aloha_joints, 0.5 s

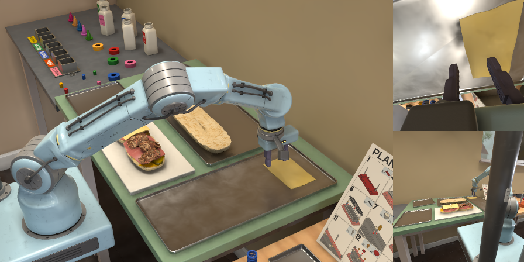R joints 42 52 44 84 -58 70 -96, 627 -176 937, 2 1 -100, 100 -4 2, 40. Torso joints 525. Base. Camera -65 -1098 1787, 38 75 -55, 88 -48 -4
[0.738, 0.910, 0.772, 1.461, -1.016, 1.214, -1.680, 0.56, 0.525, 0.000, 0.000, 0.000]

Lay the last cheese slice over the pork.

[0.725, 0.946, 0.752, 1.405, -1.027, 1.228, -1.712, 0.56, 0.525, 0.000, 0.000, 0.000]
